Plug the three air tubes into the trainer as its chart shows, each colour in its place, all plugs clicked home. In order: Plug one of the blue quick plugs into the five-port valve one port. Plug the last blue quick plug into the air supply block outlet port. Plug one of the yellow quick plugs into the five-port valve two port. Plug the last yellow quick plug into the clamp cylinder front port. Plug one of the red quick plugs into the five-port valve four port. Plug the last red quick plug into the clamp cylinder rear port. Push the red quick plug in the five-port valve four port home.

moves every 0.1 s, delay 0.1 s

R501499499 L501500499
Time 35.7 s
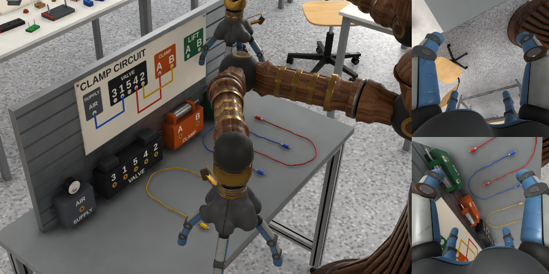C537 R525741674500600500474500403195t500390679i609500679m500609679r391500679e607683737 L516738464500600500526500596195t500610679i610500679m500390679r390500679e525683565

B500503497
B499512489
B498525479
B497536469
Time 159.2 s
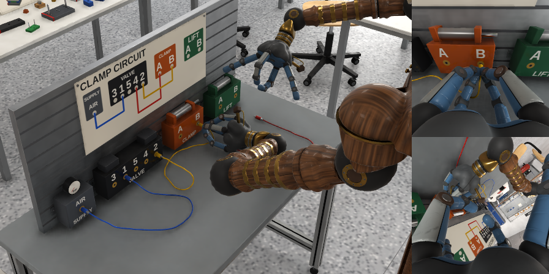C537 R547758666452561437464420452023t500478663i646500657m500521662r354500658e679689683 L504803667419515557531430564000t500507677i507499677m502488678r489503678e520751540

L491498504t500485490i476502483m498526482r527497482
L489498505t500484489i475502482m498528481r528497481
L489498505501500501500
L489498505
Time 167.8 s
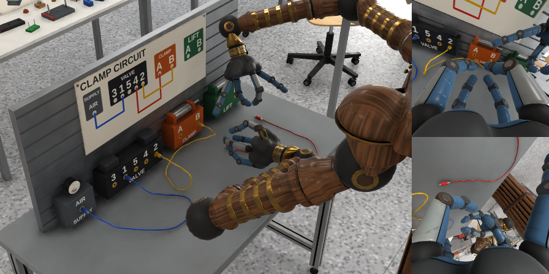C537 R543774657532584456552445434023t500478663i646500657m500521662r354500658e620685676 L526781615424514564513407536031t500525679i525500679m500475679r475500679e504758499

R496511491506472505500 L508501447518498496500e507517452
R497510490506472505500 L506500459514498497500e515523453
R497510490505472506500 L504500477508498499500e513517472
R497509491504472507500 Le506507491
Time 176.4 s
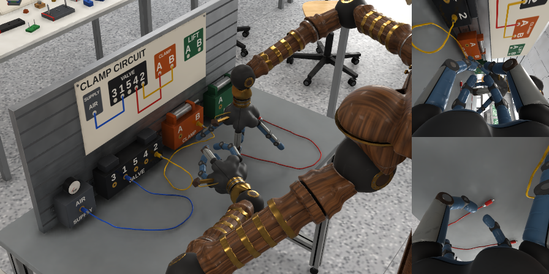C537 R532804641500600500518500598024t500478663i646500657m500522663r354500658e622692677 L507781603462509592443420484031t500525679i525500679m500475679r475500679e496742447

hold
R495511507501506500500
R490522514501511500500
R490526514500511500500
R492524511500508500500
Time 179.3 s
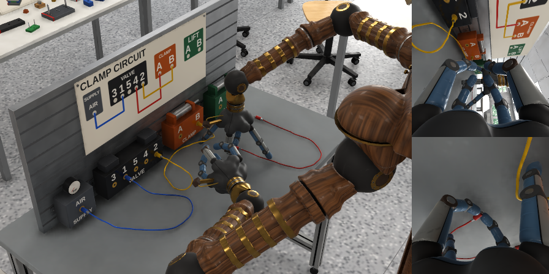C537 R527808647499600499534502594008t500487662i626500673m500514661r370500670e620696676 L507781603462509592443420484031t500525679i525500679m500475679r475500679e496742447

R491460483478506509500r505500503
R489467481473507512500r506500504e538530509
R488475480471507513500e536545504
R487483480471507514500
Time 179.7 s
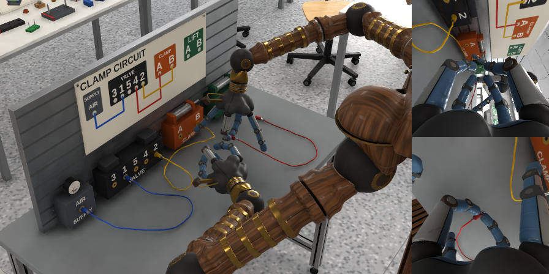C537 R522794639484594469539535585008t500487662i626500673m500514662r375500673e631700679 L507781602462508592443420484031t500525679i525500679m500475679r475500679e496742447

R486489479472507515500i503500498m500493496r500499500 L500500499501500499500
R486492478472507516500 L500504499506500495500
R487493477472507516500 L501508499512500492500
R487494477473507517500e520563475 L501509498514500490500
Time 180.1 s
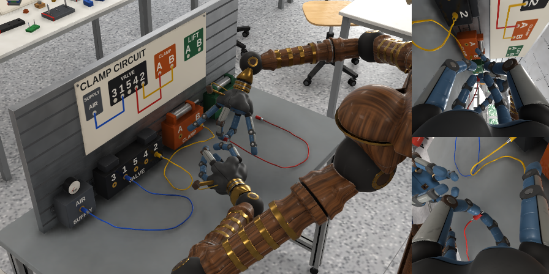C537 R515789628462568438535573559007t500487662i625500673m501514662r376500674e645724677 L507783603462505592439424479031t500525679i525500679m500475679r475500679e498745445

R487495478474507517500e515552475 L500508498512500491500
R489496481478507515500e510547474 L500505499507500495500
R491498485483505512500e506544472
R495499491490503507500e501528480
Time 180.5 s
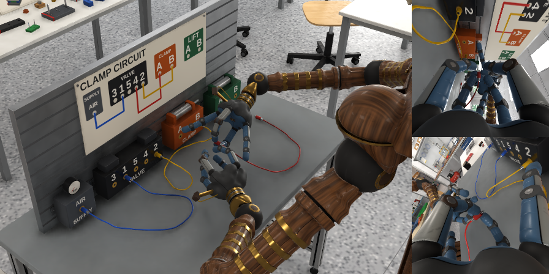C537 R508785619443530424518595524007t500487662i625500673m501514662r376499674e652751664 L507785603462496593431435469031t500525679i525500679m500475679r475500679e507756442

Re500511492
R501499499499501501500
R501500499
hold
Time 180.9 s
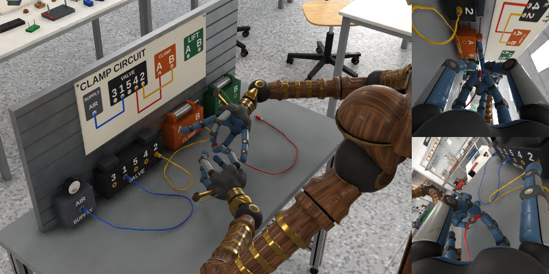C537 R508785618441526424516597520007t500487662i625500673m501514662r376499674e653754662 L507785602462496593431434469031t500525679i525500679m500475679r475500679e507756442

L502499501
L507499509
L513499517500500499500
L514499518
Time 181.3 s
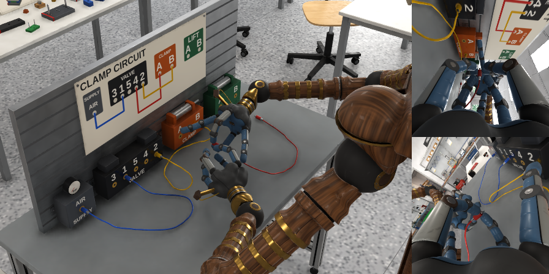C537 R508785618441526424516597521007t500487662i625500673m501514662r376499674e653754662 L510785606462496593431435469031t500525679i525500679m500475679r475500679e507758446

L513499516
L511499512
L509498509
hold
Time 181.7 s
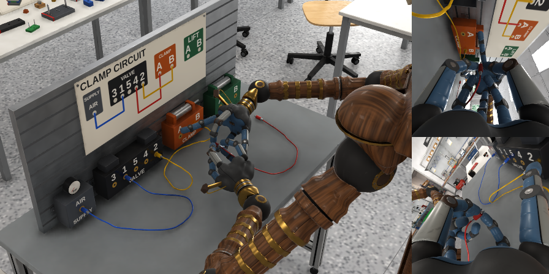C537 R508785618441526424516597520007t500487662i625500673m501514662r376499674e653754662 L514785612462496593431435469031t500525679i525500679m500475679r475500679e508761451

L501499501
hold
hold
Lt500497500i497500500m500502500r503500500
Lt500494500i495500500m500505500r505500500
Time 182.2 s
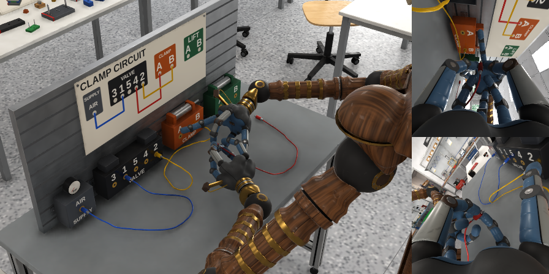C537 R508785618441526424516597520007t500487662i625500673m501514662r376499674e653754662 L514785613462496593431435469030t500524679i525500679m500475679r476500679e508762452

L501499499i495500500r506500500
Lt500494500i495500500m500505500r506500500
Lt500494500i495500500m500505500r506500500
Lt500494500i494500500m500505500r506500500
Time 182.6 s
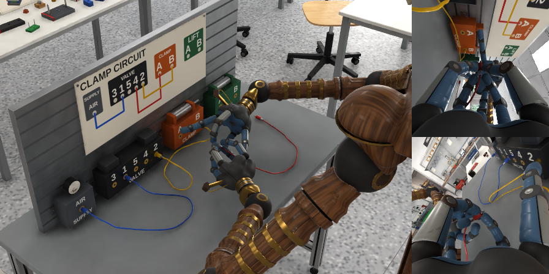C537 R508785618441526424516597520007t500487662i625500673m501514662r376499674e653754662 L514785613462496593431435469016t500517679i519500679m500481679r482500680e508762452

Lt500494500i494500500m500505500r506500500
Lt500494499i494500499m500506499r507500499
Li494500499m500506499r507500499
Lt500500499i494500500m500501500r502500499
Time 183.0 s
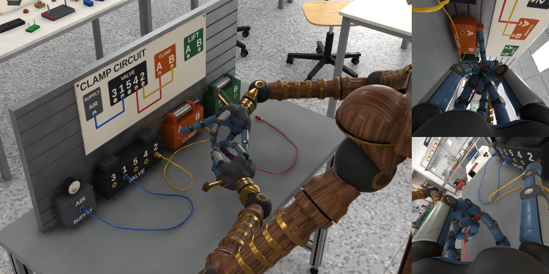C537 R508785618441526424516597521007t500487662i625500673m501514662r376499674e653754662 L514785613462496593431435469007t500512680i513500679m501485680r487500680e508762452

R501499499 Lt500498499i498500499m499502499r504500498
Lt500490495i488500493m499513493r515500492
Lt500492496i492500494m499510495r512500494
Rm498493495 Lt500493496i492500495m499510495r512500494
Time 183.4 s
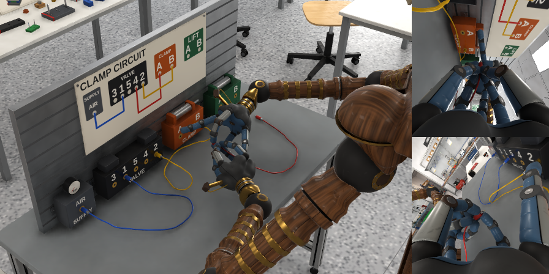C537 R508785618441526424516597520007t500487662i625500673m501514662r376499674e653754662 L514785613462496592431435469003t500509678i510500678m501486679r489500680e508762452

Lt500494497i492500495m499510494r512500493
Li490500494m499512493r513500492
Lt500493496i489500494m499513493r514500492
Lt500492495i488500493m499514492r515499491
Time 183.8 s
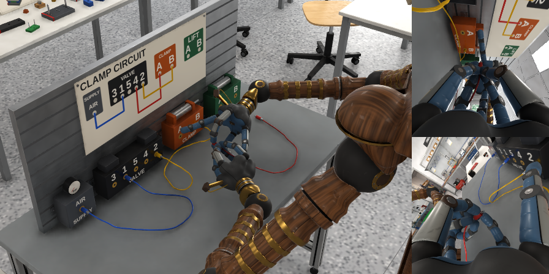C537 R508785618441526424516597520007t500487662i625500673m501514662r376499674e653754662 L514785613462496592431435469002t500508678i510500678m501487679r489501680e508762452

Lt500491495i487500492m499515491r516499490
Rt500503498i503500498m499495497 Lt500491494i486500491m498516490r518499489
Rt500501499i501500499m500498499 Lt500490494i485500491m498517490r519499489
Rt500499500i501500500m500501500 Lt500489493i484500490m498518489r520499488
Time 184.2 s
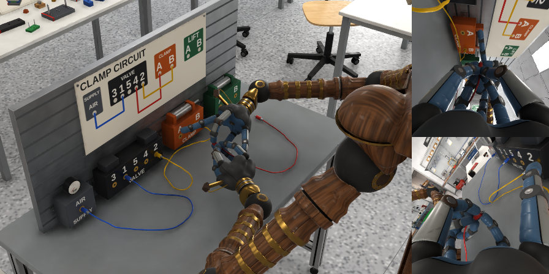C537 R508785618441526424516597520008t500487662i625500673m501514662r376499674e653754662 L514785613462496592431435469002t500508678i510500678m502487679r490501679e508762452

Rt500499500m500501500 Lt500488493i483500489m498519488r521499487
Rt500498500i502500499m500502500 Li481500488m498520487r522499486
Rt500497500m500502500 Lt500487492m498521487
Rt500493500i505500497m499506500r495500497
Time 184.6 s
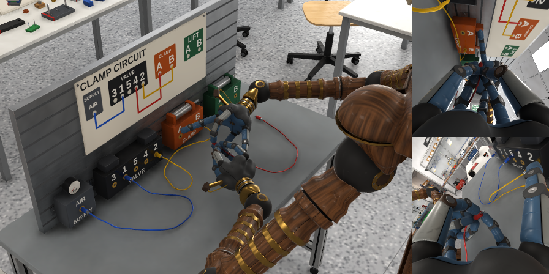C537 R508785618441526424516597520012t500484662i626500673m501516662r376499674e653754662 L514785613462496592431435469001t500508678i510500678m502487678r490501679e508762452

Ri511500492m499507500r489500492
Rt500496501i508500494m499505501r485500489
Ri512500491m500502501r486500489
R502499502r489500491
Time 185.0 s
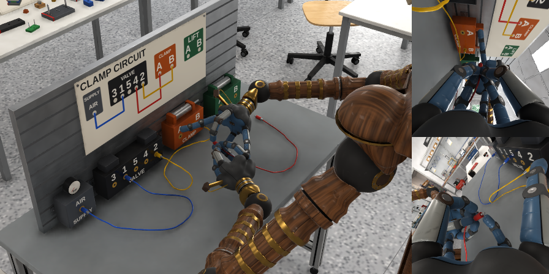C537 R508785618441526424516597520024t500478663i632500669m500522663r362500664e653754662 L514785613462496593431435469001t500508678i510500678m502487678r490501679e508762452

R511495512r493500494
R520490524i505500496
R528486534501500499500i505500495
R532485538503499498500i505500496r499500499 L500499499500500501500
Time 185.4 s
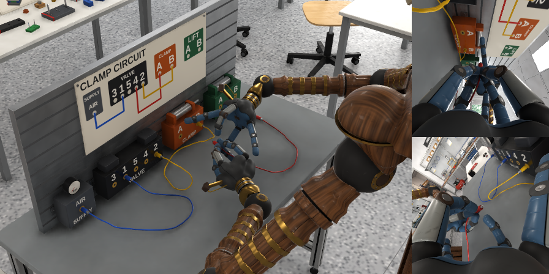C537 R515781628440527424517596521024t500478663i642500661m500522663r355500658e660751664 L514785613462496593431435469001t500508678i510500678m502487678r490501679e508762452

R526488528511499492500e514475516 L494500497495499506500
R515491514520499485500i505500496e502469519 L487501494488497511500
R507493503524499481500e489465520 L481502492483497515500
R502495498524500481500e479453524 L478503491480496518500t500485491i479500486m498523485r525499483
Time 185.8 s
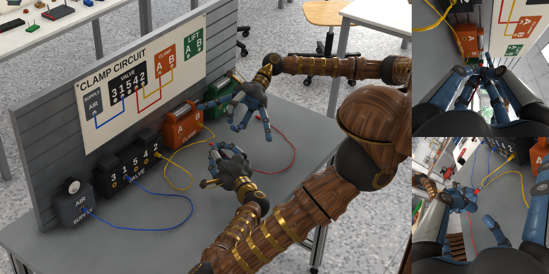C537 R523779636447550432530587540024t500478663i645500659m500522663r355500658e665743669 L510785612460502592440424476001t500508678i510500678m502487678r490501679e505757452

R500496495525500481500e471439526 L477502491479496520500t500487492i481500487m498521487r523499485
R501496495524500482500 L478502492478496520500t500486491i479500486m498523485r525499484
R501496495520500485500 L478502492478495519500t500484489i476500483m498526483r527499481
R501497496516500488500 L478502492479495519500t500482488i474500481m498528481r530499479
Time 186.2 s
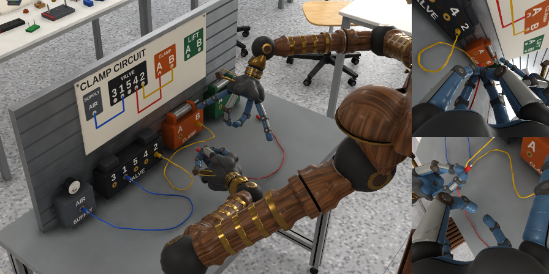C537 R524779636465583456551556565024t500478663i646500657m500522663r355500658e654719679 L499787608452518586467406501001t500508678i509500678m502487678r490501679e492741458

R502498497509500493500 L478502492479496520500
L478503492478496520500
L479503492478495519500
R501499500 L479503493479495519500
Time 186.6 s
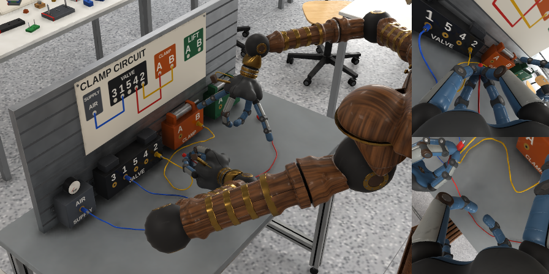C537 R525779636473590465555544571024t500478663i646500657m500522663r355500658e646708681 L488790604439528574498406535000t500507678i509500678m502487678r491501679e482724472

L478504493479495520500
L478505493479495519500
L478510495481495518500
L478516498484496515500
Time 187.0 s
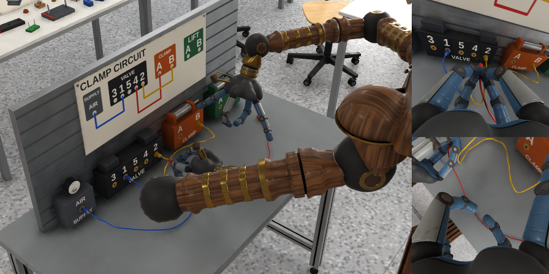C537 R525779636473590465555544571024t500478663i646500657m500522663r355500658e646708681 L477793601426529561521424562000t500507678i509500678m502487678r491501679e480716485

L482523502490497509500
L487525505t500484490i477500484m498525484r526499482
L494517504t500483489i475500483m498527482r528499480
Lt500488492i482500488m498520487r521499486
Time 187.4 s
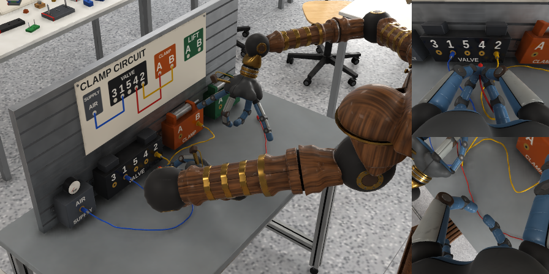C537 R525779636473590465555544571024t500478663i646500657m500522663r355500658e646708681 L471802602422528556525432569000t500507678i509500678m502487678r491501679e481719491

L501500498500500500500
hold
hold
hold
L500499500
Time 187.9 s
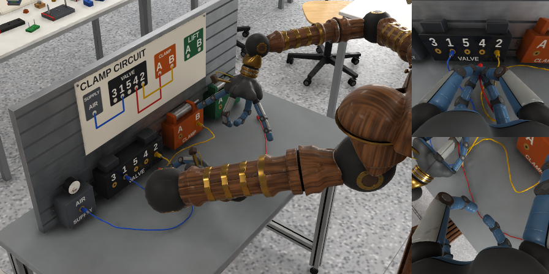C537 R525779636473590465555544571024t500478663i646500657m500522663r355500658e646708681 L471802602422528556525432569001t500508678i509500678m502487678r491501679e482720492

hold
L500499499
hold
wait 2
R508499509502500499500 L493499507
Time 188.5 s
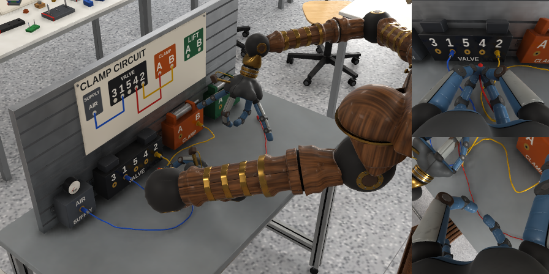C537 R525779636473590465555544571024t500478663i646500657m500522663r355500658e646708681 L470802602422528556525432569001t500508678i509500678m502487678r491501679e481720492

R516498519504500497500 L486498514500499500500
R521497525505500496500 L485497515
R522497526506500496500 L488497512
R522497526506500495500 L491498508
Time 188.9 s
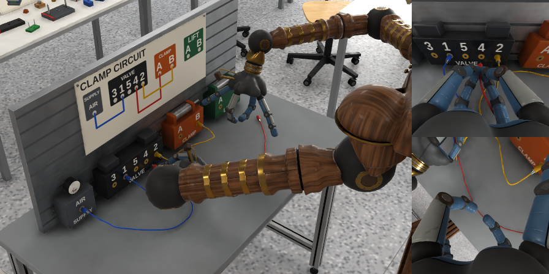C537 R530778643476592470557539573024t500478663i646500657m500522663r355500658e650704682 L466802607422528555525432569001t500508678i509500678m502487678r491501679e482719495

R522497526506500495500 L493499504
R522497526505500495500 L494499503
R522497526505500495500 L494499504
R522498527506500496500 L495499504
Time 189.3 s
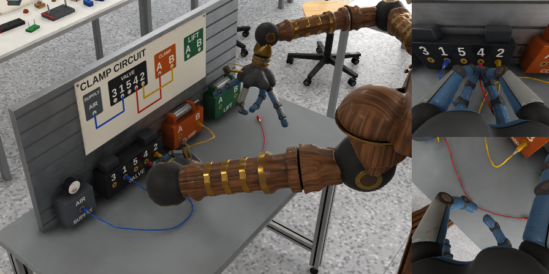C537 R541777657483596478559528576024t500478663i646500657m500522663r355500658e658696684 L461802611422528555524432569001t500508678i509500678m502487678r491501679e482718496

R522498527506500496500 L495498503
R521498526506500495500 L494498503t500486491i479500486m498523486r524499484
R521498527506500495500 L493499504t500484489i476500483m498526483r527499481
R521497527506500495500 L491500505t500482488i474500481m498528481r530499479
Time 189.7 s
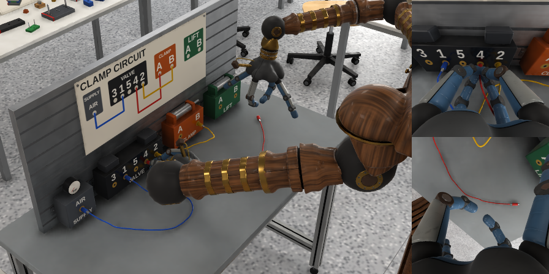C537 R550777668488598486560519578024t500478663i646500657m500522663r355500658e662692684 L460801612422528555525432569001t500508678i509500677m502487678r490501679e482718497

R521498527506500495500 L490499505
R521498527506500495500 L492499504
R520498526505500496500e507494500 L494499503500500500500
R519498524505500496500e506496500 L496499501
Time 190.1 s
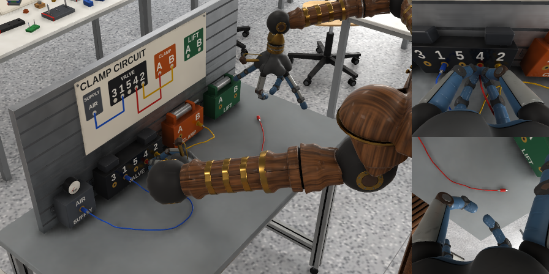C537 R560776681495600494561508579024t500478663i646500657m500522663r355500658e666686685 L459801613422528555524432569000t500507677i509500677m502487678r491502679e482718497

R517498520505500496500 L499499499
R509498511 L502499497
R503499502 L504499495
Lt500484490i477500484m498525484r526498482
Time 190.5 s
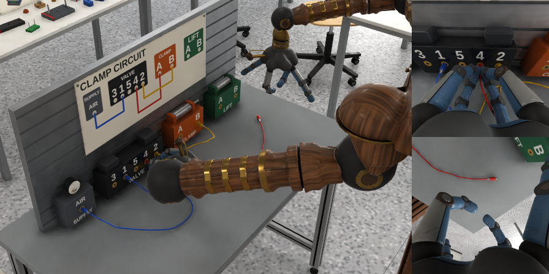C537 R567776690500600500561500579024t500478663i646500657m500522663r355500658e670684684 L459801612422528555524432569000t500507678i509501677m502488678r491502679e482718497

Lt500483489i475499483m498527482r528498480
Lt500482488i474499482m498528481r529498479
hold
hold
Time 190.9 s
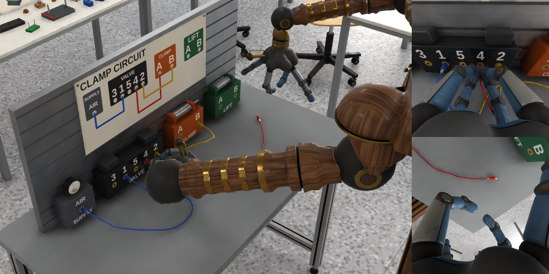C537 R567776690500600500561500579024t500478663i646500657m500522663r355500658e670684684 L460801612422528555524432569000t500508678i508501677m502488678r491502679e482718497

hold
hold
R500498497
hold
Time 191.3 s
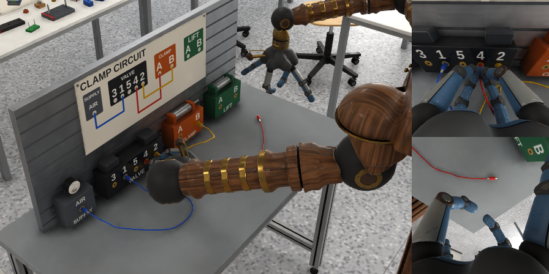C537 R567776690500600500561500579024t500478663i646500657m500522663r355500658e670684684 L460801612422528555525432569000t500508678i508501677m502488678r491502679e482718497

hold
hold
hold
R500501499500509500500 L505499496t500485489i478499484m498525483r526498481
R499503500500518500500 L509496493t500498496i493499493m498511492r510498491
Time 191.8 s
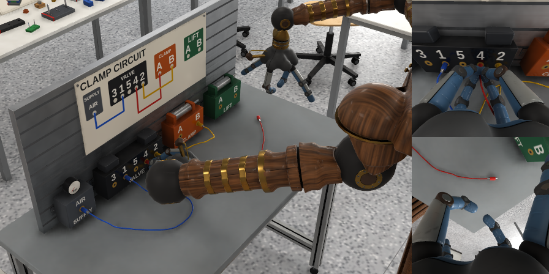C537 R567776690500600500566500575024t500478663i646500657m500522663r355500658e670684684 L460801612422528555524432569000t500508678i509501677m502488678r490502679e482718497

R499505501500525500500 L520489484t500512502i510499500m498494499r490498499
R499506502501529500500 L531480476t500519504i516499502m498488501r485498501
R499505501501530500500 L538467474502499499500t500516502i515500503m499485502r485498500
R498505501500530500500 L540460478506499498500t500507500r489499501
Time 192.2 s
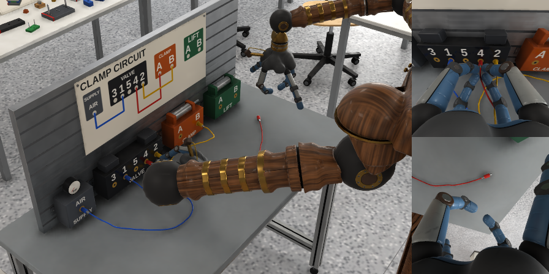C537 R566779691500600500591500542024t500478663i646500657m500522663r355500658e668686684 L471793604422529556524431569026t500524680i521500678m500478678r478500679e480714491

R497507502500529500500 L548467489515499496500m500496501r496500500
R497507503500529500500 L556479501524498494500i501500500r500500501
R498507503500530500500 L557490508529498493500m500501500r502500500
R499507502501530500500 L555496510530498493500
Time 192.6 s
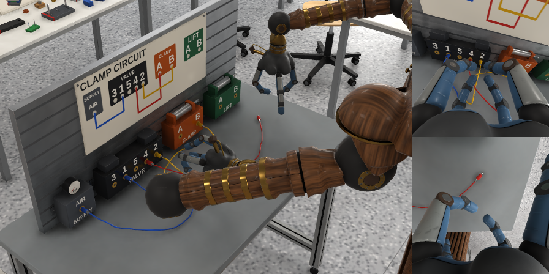C537 R565782693500600500600500497024t500478663i646500657m500522663r355500658e667688684 L494782603423518561515412544031t500525679i525500679m500474679r474500679e484727490

R499506502501530500500 L548499509526498494500e529561506
R499506502500530501500 L537499507520499496500e531558495
R499506502500530501500 L520499503512500498500e521536493
R498505502501529500500 L507499499505500500500
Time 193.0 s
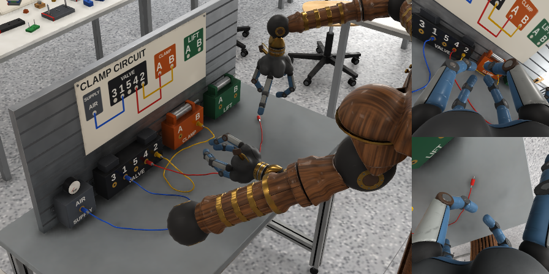C537 R564785694500600500590500457024t500478663i646500657m500522663r355500658e666690684 L509781607423506563507402519031t500525679i525500679m500475679r475500679e493746490

R498506501501529500500
R498507502500530500500
R498507502500530500500
R498506501500530500500
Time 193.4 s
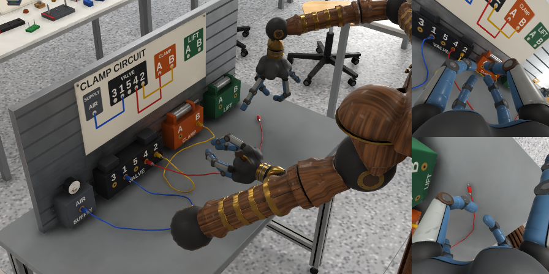C537 R564789696500600500561500421024t500478663i646500657m500522663r355500658e665693684 L510781607423505563508402516031t500525679i525500679m500475679r475500679e495749490

R499505501500530500500e496512499
R500505501501530500500e498511499
R502506500501529500500 L500500499
R503506498500529500500
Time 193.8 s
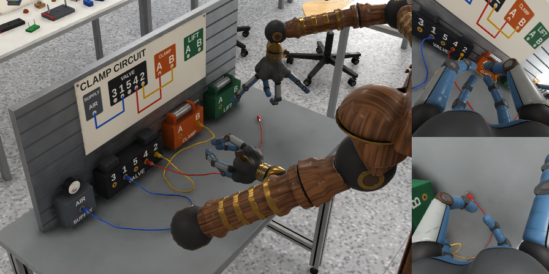C537 R563792697500600500519500402024t500478663i646500657m500522663r355500658e664696684 L510781607423505563508402516031t500525679i525500679m500475679r475500679e495749490

R504506498500530500500
R505505497500530500500
R504504497500530500500
R503503498500530500500
